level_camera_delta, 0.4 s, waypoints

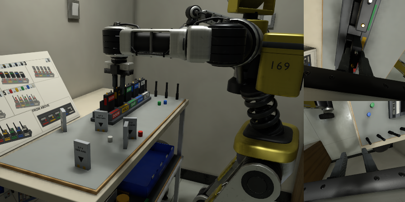R 188 140 1241, 0 100 0, -91 0 41, 36. L -128 264 1033, -1 100 0, 94 1 -35, 19. Base. Camera 1180, 1 28 96, 100 -4 0

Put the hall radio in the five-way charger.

R500500500 L500507500500500500481 B500500500
